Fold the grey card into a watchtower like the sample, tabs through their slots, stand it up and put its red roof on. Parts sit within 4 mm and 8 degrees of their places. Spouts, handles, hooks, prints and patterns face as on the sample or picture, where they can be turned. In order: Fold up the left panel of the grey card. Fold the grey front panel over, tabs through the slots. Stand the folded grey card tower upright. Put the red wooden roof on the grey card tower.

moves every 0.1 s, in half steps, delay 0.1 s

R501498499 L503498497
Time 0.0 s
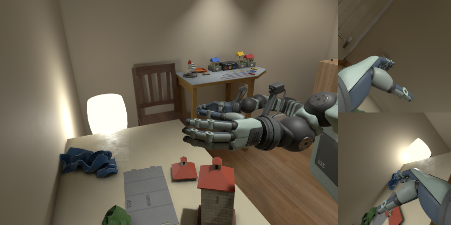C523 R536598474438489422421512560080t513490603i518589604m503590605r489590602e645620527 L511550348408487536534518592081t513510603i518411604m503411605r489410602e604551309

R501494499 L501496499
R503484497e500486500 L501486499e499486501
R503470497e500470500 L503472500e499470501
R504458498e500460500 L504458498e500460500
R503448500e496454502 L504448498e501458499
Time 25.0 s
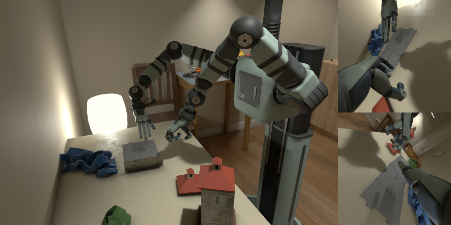C523 R467631489503599487524486404024t546587562i523622580m504626589r485622582e506549554 L506626459517599500599483501028t513489591i513432591m505464562r491466556e556520428

hold
hold
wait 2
R503498497
R503498494 L503498500
Rm500499500
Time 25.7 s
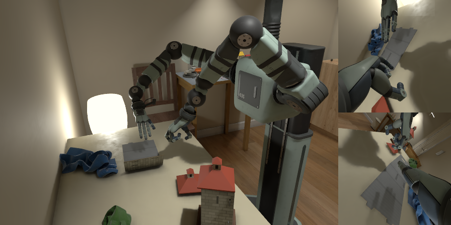C523 R466631489503599487523486404024t546587562i523622580m504626589r485622582e506549554 L506626459517599500599483501028t513489591i513432591m505464562r491466556e556520428

Rm500503496 L503498500
hold
hold
Rm500503496
Lt510496503i500496502m500500504
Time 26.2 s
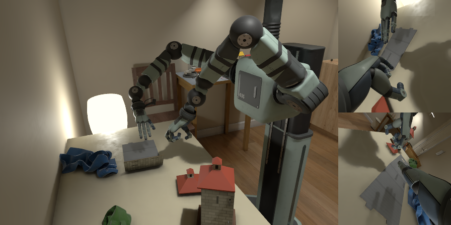C523 R466631489503599487523486404024t546587562i523622580m504626589r485622582e506549554 L506626459517599500599483501028t513489591i513432591m505464562r491466556e556520429

Rm500499500 Lt531481502i501478505m499493524r500502511
Rm500503497 Lt542463493i504460499m498459542r498482538
Lt535449480i507457489m498422527r495439541
Lt511446471i507471486m500421500r494413512
Rm500500499 Lt491457475i506487491r496431487
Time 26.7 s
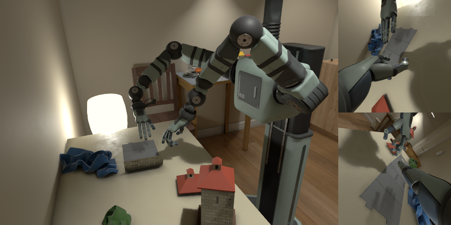C523 R466631489503599487523486404025t546587562i523622580m504628587r485622582e506549554 L506626459517599500599483501037t561446582i518387588m503406606r488430602e556520429

Rm500500499 Li503496495
Rm500500499 Lt489490494m500492492
Ri500499500m500499500 Lt494498501i501498498m500494494r500497497
Rt508495503i499496504m500495504 Lt497499501i501498497
Rt519475516i495488513m499468515r501482513
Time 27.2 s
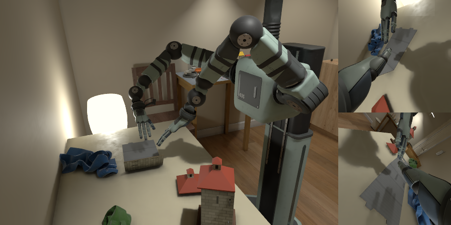C523 R466631489503599487523486404022t547587562i522621581m504624592r485622582e506549554 L506626459517599500599483501024t548413562i522380583m504372586r485379582e556520429

Rt513450531i492478518m500430503r503441517
Rt486430538i492477516m501423473r506418489
Rt455427526i495480511m502450458r505436459 Lt501500500
Rt456452512m501483470r504471461
Rt473472499
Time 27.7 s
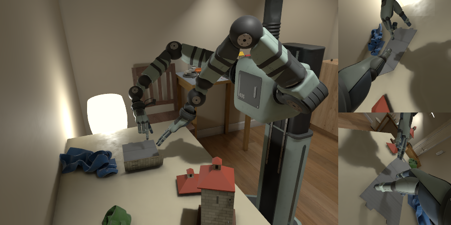C523 R466631489503599487523486404044t535508606i513591603m505538571r491535568e506549554 L506626459517599500599483501024t548413562i522381583m504371585r485378582e556520429

Rt489488497m500499495r500499494
Rt493499500i500498501m500500496r500501496 L503500500t499500500
Rt495506500i500495502r500501497 L500516500
Rt497509497i500492501 L494536500t498499500
Rt499511491i500490497 L489548500
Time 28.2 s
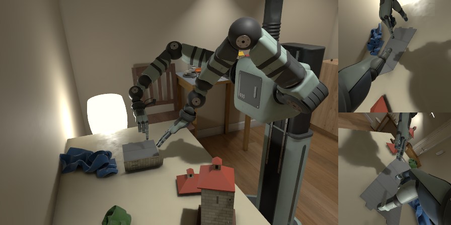C523 R467631489503599487523486404053t514496604i513586605m505537563r492534556e506549554 L505628459517599500599483501025t548413562i522381583m504371585r485378582e555521429

Rt499510488i500490492 L489554500t499500500
Rt500509489i500491488 L492552500500500500500t499500500
R504498498t500504494i500492490 L493548499t500501500
Rt500503497i500497494 L496538499t501500500
Rt500501500i499500500 L499528499
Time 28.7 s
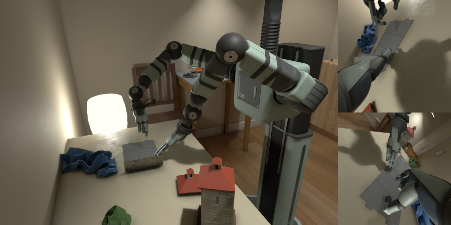C523 R467631489503599487523486404031t513510591i513569593m505537563r492534556e506549554 L502642460517598500598483501024t546413562i523381583m504371585r485378582e547531431

R509508505t500507499i501494498m500500498r500500498 L500520500
R516518515t500501500i500498499m501500500r500499500 L503516500
R519526521t500504499i500496498m500500499r500500499 L504512498i500499499m500502503
R516528521t500497500i500502500m500500501r500500501 Li500499498m500503504
R513526518 Lr500500499
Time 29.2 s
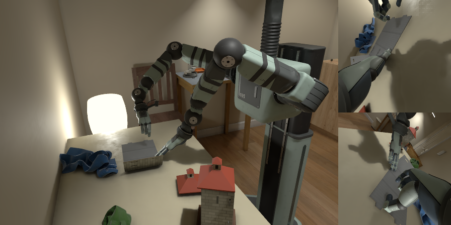C523 R470635492503599487524486404025t513514590i513565591m505537562r492534555e507550556 L502646460515599500599485502026t547413562i523380582m504368582r485378582e544535432

R513520515
R509510508 L504506498i500499498m500504505r500501500
Li500499497m500505505r500500501
Li500499497m500505506
Li500499497m500506507
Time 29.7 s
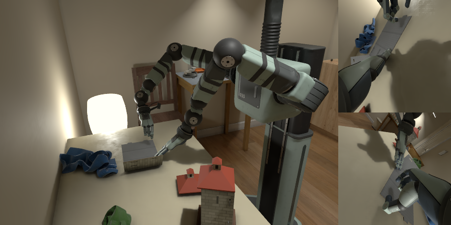C523 R471639495503599487524486404029t513511591i513567591m505537562r492534556e507551558 L501646460514599500599486502026t547413562i522380583m504369582r485378581e544535432

Li500499496r500501500
Lm500507508r500499498
Lm500508508r500499499
Li500501501m500508509r500500501
Li500500502r500501501
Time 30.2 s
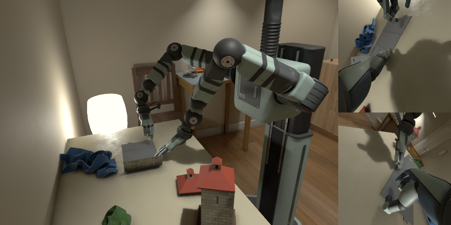C523 R471639495503599487524486404029t513511591i513567591m505537562r492534556e507551558 L501646460514599500599486502026t547413562i522380579m503369583r485377580e544535432

hold
R501506501 Li500501502m500509509
R500522503500498500500 Li500500501m500509510
R500532503 Lm500509510
R500526500 Li500500499m500509510
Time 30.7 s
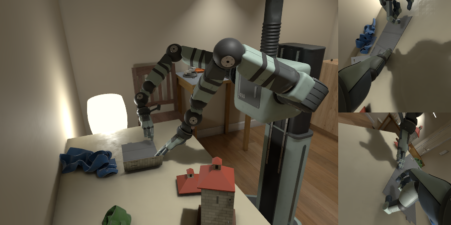C523 R471642495504599487524486404029t513511591i513567591m505537562r492534556e506553557 L501646460514599500599486502026t547413562i522379582m503370584r485380584e544535432

R501516499 Lm500510510r500498497
Lm500509509
Li500501500r500498496
Lm501510510r500499499
Li500498498
Lr500499498
Li501498497
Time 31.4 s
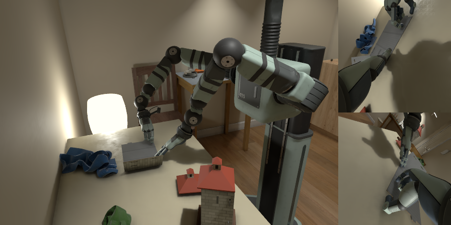C523 R471645495504599487524486404029t513511591i513567591m505537562r492534556e505555556 L501646460513599500599487502024t547413562i522382584m504370585r485379583e544535432

Li501497496
Li500498497m500511510r500499499
Li500498497m500511511r500498498
R500500500 Lr500498497
Li500499498r500498497
Li500498497
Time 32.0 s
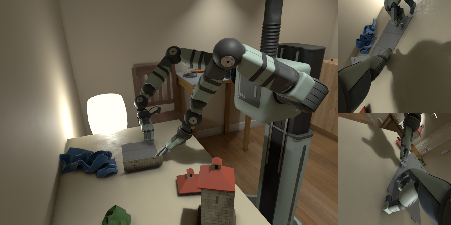C523 R471645496504599487524486404028t513511591i513567591m505537562r492534556e505555556 L501646460513599500599487502025t547413562i522381583m504371585r485379583e544535432

hold
Rt499500500
Lm500512511
R500502500
R501504499
R501506499
Lm500512511
hold
Lm500512512
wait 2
R503506491
R505506483
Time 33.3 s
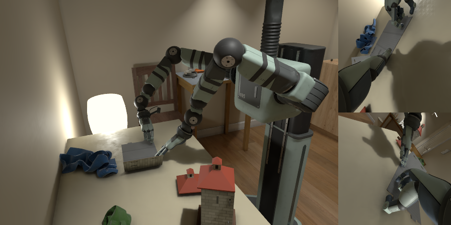C523 R471646496503599487524487404028t513512590i513567591m505537562r492534556e505556556 L501645460513599500599487502024t547413562i522381583m503371585r486380584e544535432

R508506477
R509504478t500499500 Lm501512511
R507504487
hold
Rt500501500
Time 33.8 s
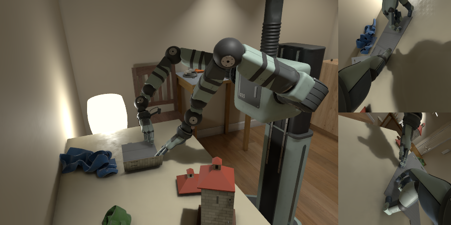C523 R471645492503599487524487404030t512510591i513567591m505537562r492534556e505555554 L501645460513599500599487502024t547413562i522381583m503371586r486380584e544535432

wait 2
R505500491t501502500
R507492490
R505486489t501503499
R505480489
R507474487 Lm502511511
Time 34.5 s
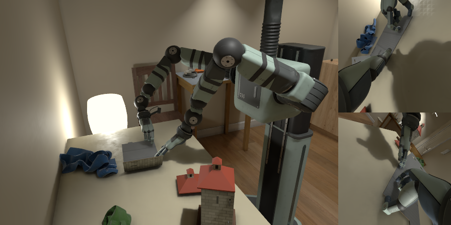C523 R472644492504599487524487404030t514509591i513567591m505537562r492534556e505554554 L501645459513599500599487502024t547413562i522381583m502371586r486380584e545535432

R507470484t498504498e503490503 Lm503511511
R505468480e504490504 Lm505511511
R506466476e504486498 Lm505511511
R509468470t498503499 Lm506511510
R510470466 Lm509510510
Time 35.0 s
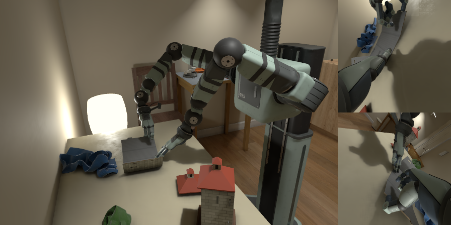C523 R473636488503599487524487404028t513511591i513567591m505537562r492534556e506551555 L501646459513599500599487503024t547413562i522381583m498371586r486380584e545535432

R510476466 Lm510511510
R509480470 Lm511511510
R509486473 Lm509511510
R508492477t499500500 Lm509511510
R505496489 Lm510511510
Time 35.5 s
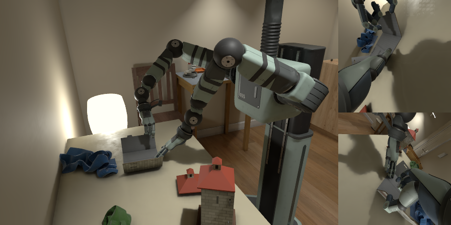C523 R474630481503599487524487404026t512513590i513567591m505537562r492534556e507547552 L501646459513599500599487503024t547413562i522381583m499372586r486380584e545535432

R503498500
R498502517t500499500 Lm511511511
R494506533 Li500498498m511512511
R490510543499500501500 Li501498497m512511511
R486512544496500504500 Lm510511510
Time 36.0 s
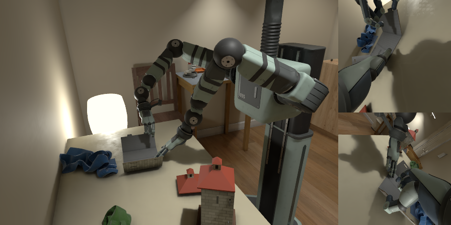C523 R474631485503599487524486404027t512512590i513567591m505537562r492534556e507547554 L501646459513599500599487503025t547413562i522380582m504371586r486379584e545535433

R481516537491500513500t501499500 Li500498497
R480520528488500522500 Li500498498m506511510
R481520520487500523500
R485516513487498520500 Lm505511510
R490508507492500512500 Li500499498r500499498
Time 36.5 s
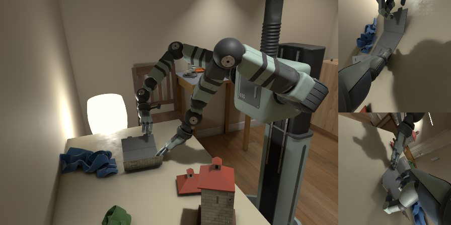C523 R468636494489597477527481406028t513511590i513567591m505537562r492534556e508551561 L501646459513599500599487503025t547413562i523379581m509371586r486379583e545535432

Lm504511510r499498497
Li500501500m503511510
Li500501501
Lm502511510
hold
Lm501511510
Lm501511510
Ri504495503 Lm500511510
Ri505494504 Lm500511511
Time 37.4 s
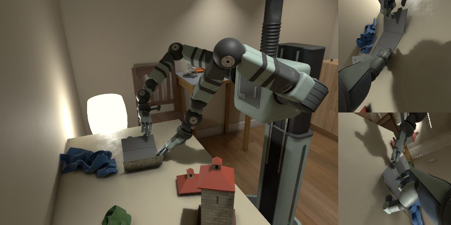C523 R467637494485596475528479406028t513511590i513567591m505537562r492534556e509552563 L501646459513599500599487502025t547413562i522379581m507371585r485380584e545535432

Ri503494503 Lm499512511
Ri501496503 Lm499511511
Ri500498503 Lm499511511
Ri500500503 Lm499511511
Ri500503503
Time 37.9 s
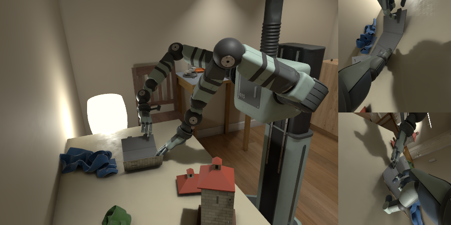C523 R467637494485596475528479406025t513511590i518560597m505537562r492534556e509552563 L501646460513599500599487502025t547413562i522379581m505371585r485380584e545535432

Ri500504503
Ri500504502
Ri500504502 Lm499511511
Ri500504502
Ri500504502 Lm499512511
Ri500504502 Lm499511511
Ri500505501
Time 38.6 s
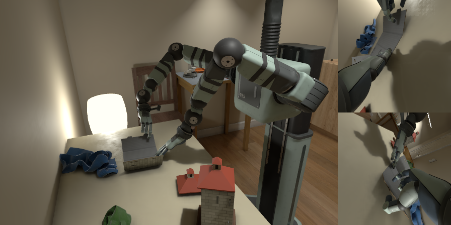C523 R467637494485596475528479406029t513511590i517569603m505537562r492534556e509552563 L501645460513599500599487501025t547413562i522379581m504371586r485379584e545535432

Ri500505501 Lm499511511
Ri500505501 Lm499511510
Ri500504501 Lm499512511
Ri500504501
Ri500505500 Lm499511510r500498497
Ri500505500
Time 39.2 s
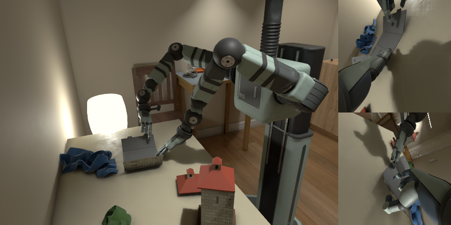C523 R467637494485596475528479406034t513511590i518578605m505537562r492534556e509552563 L501645460513599500599487501025t547413562i522379581m504371586r485379583e545535432

Ri500505500
Ri500504500
Ri500505499
Ri500505499 Lm499512511
Ri500505499
Ri500504499
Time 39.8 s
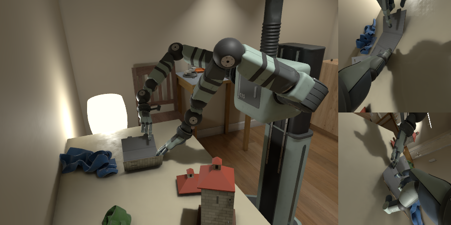C523 R467637494485596475528479406039t513511590i518589604m505537562r492534556e509552563 L501646460513599500599487501025t547413562i522379581m504371586r485380584e545535432

Ri501504498
Lm499512511
Ri500503499
R499500499i500499501
R480510495497500500500i500500501
R461518489494500500500 Lm499512512
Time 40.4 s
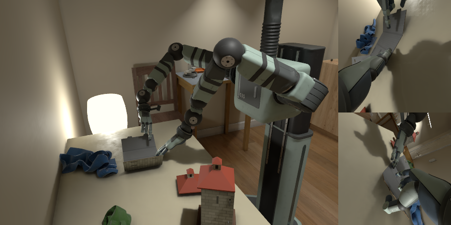C523 R467637494485596475528479406042t513511590i518594602m505537562r492534556e509552563 L501645460513599500599487501025t547413562i522379581m504372586r485380584e545535432

R454522479493500499500
R461520472i500502499 Lm499512512
R482514467497500500500i500502499 Lm499512511
R503504462 Lm499511511
R510490463
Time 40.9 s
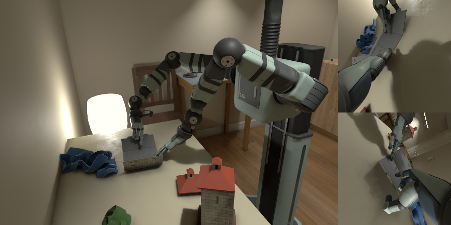C523 R457642488486595470528475407040t513511590i518592603m505537562r492534556e504562556 L501645460513599500599487501025t547413562i522379581m504371586r485380584e545535432

R510474469501500501500
R509460470504500501500 Lm499510510
R507450469507502501500 Lm499511510
R509446464507502501500
R511446456507502501500 Lm499510510
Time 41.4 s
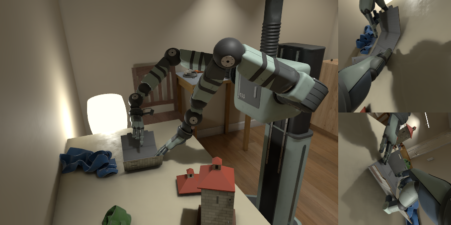C523 R459634480485595473527477406041t513511590i518592603m505537562r492534556e504556552 L501646460513599500599487501025t547413562i522379581m503371586r485380584e545535432

R514452447507502501500e503468473 Lm500512511
R516460441507500501500e500476465
R516470436509500503500e500480456
R516480433509502503500e498484449
R515492434509502503500
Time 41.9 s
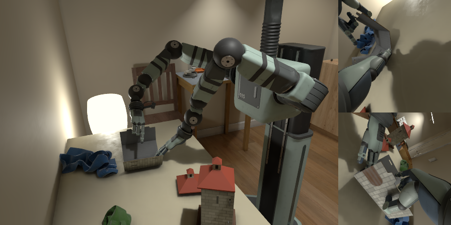C523 R462623466484597479527484405041t513511590i518592603m505537562r492534556e505547543 L501645460513599500599487501025t547413562i522379581m504371586r485380584e545535432

R515502437509502503500 Lm499511510
R516510441509502503500
R514516444511502502500
R511522453513504504500
R509524462516504504500
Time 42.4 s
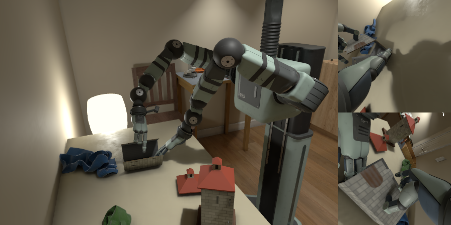C523 R466623449481598488525493403041t513511590i518592603m505537563r492534556e505545528 L501646460513599500599487501025t547413562i522379581m504371586r485380584e544535433

R506526476516504504500
R502524489513504504500
R501516499509502503500
Lm499512511
hold
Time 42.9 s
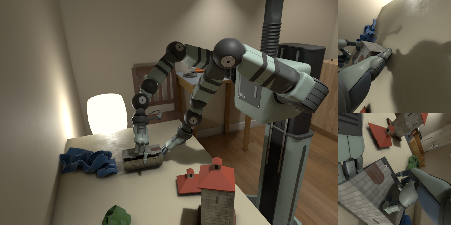C523 R467629444478598501522506403040t513512590i518592603m505537563r492534556e507545517 L501646460513599500599487501025t547413562i522379581m504371585r485380584e544535433

hold
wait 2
Ri500497501 Lm498512512
hold
Lm498512511
Ri500504498
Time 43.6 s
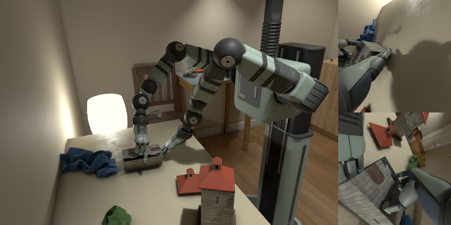C523 R467629444478598501522506403038t513512590i518588604m505537563r492534556e507545517 L501645460513599500599487501025t547413562i522379581m504371586r485380584e545535433

Ri500507497
hold
hold
Lm498511511
hold
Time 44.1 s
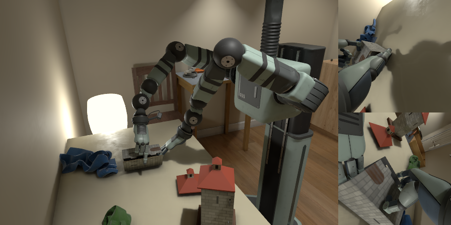C523 R467629444478598501522506403040t513512590i518591603m505537563r492534556e507545517 L501645460513599500599487501025t547413562i522380581m504371586r485380584e545535433

hold
R499500504
R497500509
R498500511 Lm499511511
R499500513i500504498
R499500513
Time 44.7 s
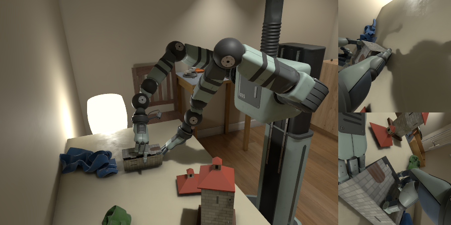C523 R467629445478598501522506403040t513512590i518592603m505537563r492534556e506545518 L501646460513599500599487501025t547413562i522380581m503371585r485379584e545535433

R498500511 Lm499510510
R496500513
R496500513
hold
R500502503i501503499
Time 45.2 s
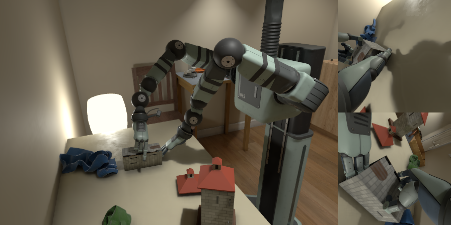C523 R466628449478598501522506403040t513512590i518592603m505537563r492534556e506544521 L501646460513599500599487501025t547413562i522380581m504371585r485379584e544535433

hold
hold
hold
Lm499510509
Ri499496501
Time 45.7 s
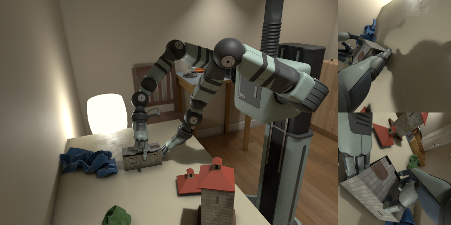C523 R466628449478598501522506403042t513512590i519595602m505537563r492534556e506544521 L501646460513599500599487501025t547413562i522380581m504371585r485379584e544535433

Lm499511510
Lm499512510
Ri500498501 Lm499512511
Ri500498501 Lm499512511
Lm499512511
Ri500495502
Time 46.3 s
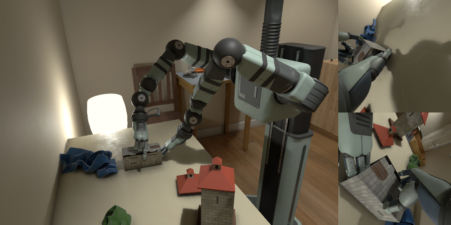C523 R466628449478598501522506403039t513512590i518591603m505537563r492534556e506544521 L501646460513599500599487501025t547413562i522380581m504371585r485379583e544535433

Ri500493503 Lr500499498
Ri500493502 Lr500498497
hold
Ri501500500 Lm499512512
Ri500501500
Ri500502500
Ri500503499 Lm498511511
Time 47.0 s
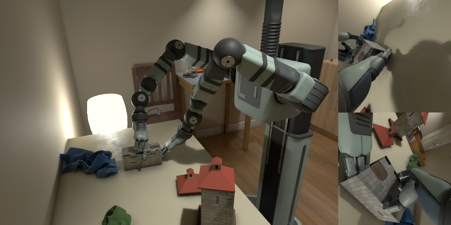C523 R466628449478598501522506403038t513511590i518587605m505537563r492534556e506544521 L501645460513599500599487501025t547413562i522380581m504371586r485380584e544535433

R500506500i500506498
hold
Ri500503499
Ri500502499 Lm499512511
hold
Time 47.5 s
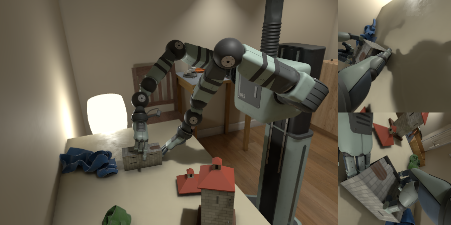C523 R466629449478598501522506403040t513512590i518592603m505537563r492534556e506544521 L501646460513599500599487501025t547413562i522380581m503371585r485380584e544535433

Ri500499500
hold
Ri500502499
Ri501504498
Ri501506497
Ri501507497 Lm499511511
R501506499
Ri499497501
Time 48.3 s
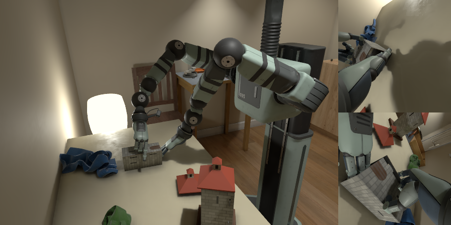C523 R466629449478598501522506403041t513512590i518594602m505537563r492534556e506544521 L501645460513599500599487501025t547413562i522380581m504371586r485380584e544535433

hold
Ri499493503 Lm499511511
Ri500494502
Ri501497501 Lm499511510
Ri501501500 Lm499512511
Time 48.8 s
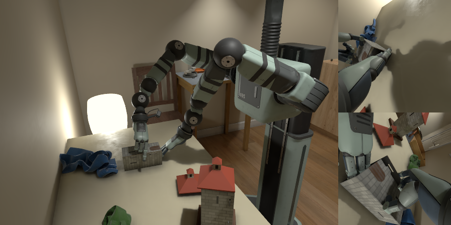C523 R466629449478598501522506403039t513511590i517589604m505537563r492534556e506544521 L501646460513599500599487501025t547413562i522380581m504371585r485380584e544535433

Ri501507497
Ri501507497
Ri500507497
Ri500503499
Ri499501500
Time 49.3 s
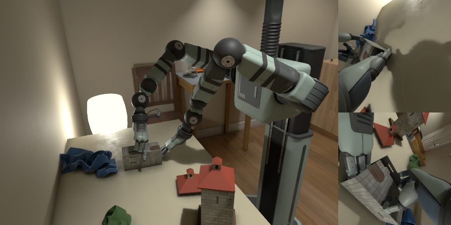C523 R466629449478598501522506403040t513511590i518591603m505537563r492534556e506544521 L501645460513599500599487501025t547413562i522380581m504371586r485380584e544535433

hold
Ri499495502
Ri500493502
Ri501484504 Lm499511510
Ri502483504
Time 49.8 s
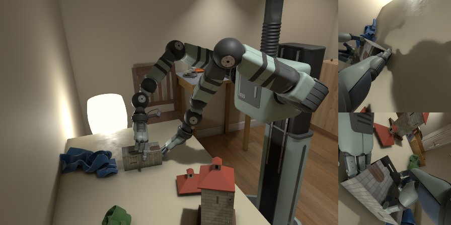C523 R466629449478598501522506403039t513511590i517589604m505537563r492534556e506544521 L501645460513599500599487501025t547413562i522380581m504371586r485380584e544535433

Ri502483502
Ri501483501
Ri499483499 Lm499511511
Ri498485498
Ri498491498
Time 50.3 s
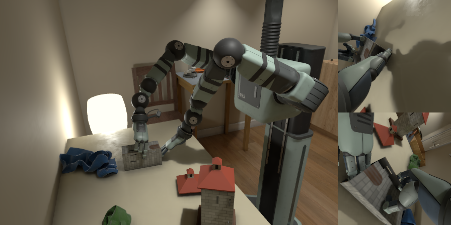C523 R466629449478598501522506403027t513511590i519564608m505537563r492534556e506545521 L501646460513599500599487501025t547413562i522380581m504371585r485380584e544535433

Ri499496499
hold
hold
R501498496
R503498494
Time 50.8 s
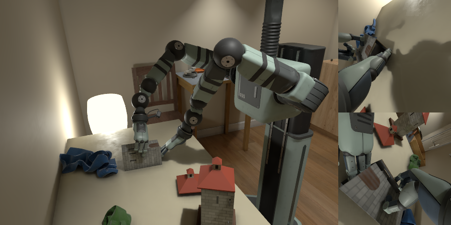C523 R466629449478598501522506403023t513511590i518558607m505537563r492534556e506545521 L501646460513599500599487501025t547413562i522380581m504371585r485380584e545535433

R504498493i500497499
R503498491
R503498491
R504498493
Lm499512511
